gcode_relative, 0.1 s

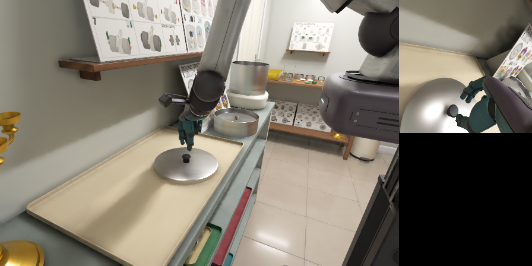R 498 50 82, 0 0 -100, 71 -70 0, 30, tips 15 24 124, 24 69 125, 7 69 125, -10 40 66, -22 39 59. Base. Camera 199 620 400, 38 -84 -40, -90 -43 4

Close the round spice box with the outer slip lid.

G91 G1 X0.0 Y0.0 Z0.0 A0.0 B0.0 C0.0 S29.7
